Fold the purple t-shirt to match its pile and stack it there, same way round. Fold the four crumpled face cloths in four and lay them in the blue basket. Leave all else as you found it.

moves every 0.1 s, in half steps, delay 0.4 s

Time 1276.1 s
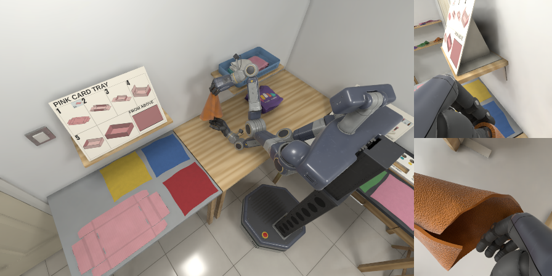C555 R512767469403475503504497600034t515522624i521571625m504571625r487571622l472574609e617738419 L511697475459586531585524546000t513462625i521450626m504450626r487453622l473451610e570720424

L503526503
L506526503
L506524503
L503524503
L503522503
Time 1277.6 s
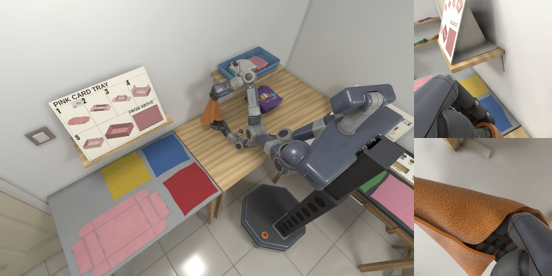C555 R512767469403475503504497600034t515522624i521571625m504571625r487571622l472574609e617738419 L511708476459586531585524546000t513462625i521450626m504450626r487453622l473451610e571728421

hold
hold
hold
hold
hold
hold
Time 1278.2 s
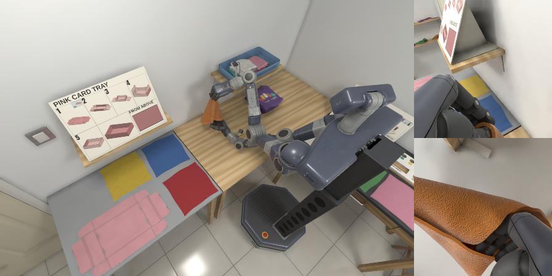C555 R512767469403475503504497600034t515522624i521571625m504571625r487571622l472574609e617738419 L511708476459586531585524546000t513462625i521450626m504450626r487453622l473451610e571728421

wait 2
Rt500501500i500499500r500494500l500494500 L503500500
Rt500505499i500497499m500499500 L503504500
Rt500503500i500496500m500497500r500497500l500497500
Rt500504500i500495500m500495500r500496500l500495500
Rm500495500
Rt500503500i500495500m500495500
Rt500504500m500495500
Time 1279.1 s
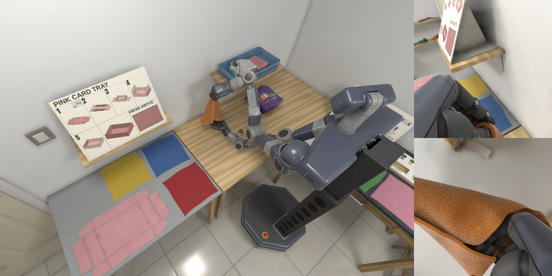C555 R512767469403475503504497600029t515525624i521568625m504570625r487566622l472569609e617738419 L511709477459586531585524546000t513462625i521450626m504450626r487453622l473451610e572728421

hold
Ri500498500m500499500r500495500l501496500
Rt500509498i500495499m500498499r500494500l501495500
Rt500501500i500499500m500499500r500497500l500497500
Rt500506499i500497499m500498500r500497500l500497500
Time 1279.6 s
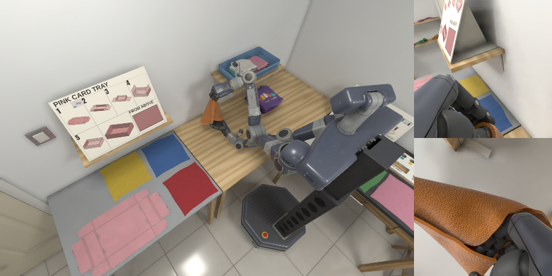C555 R512767469403475503504497600018t515530624i521562625m504563625r487563622l472565609e617738419 L511709477459586531585524546000t513462625i521450626m504450626r487453622l473451610e572728421

Rt500497501i500503500m500501500r500504500l500504500
Rm500501500
Ri500503501
hold
Rt500504500i500497500m500497500r500495500l500496500
Ri500495500m500496500r500494500
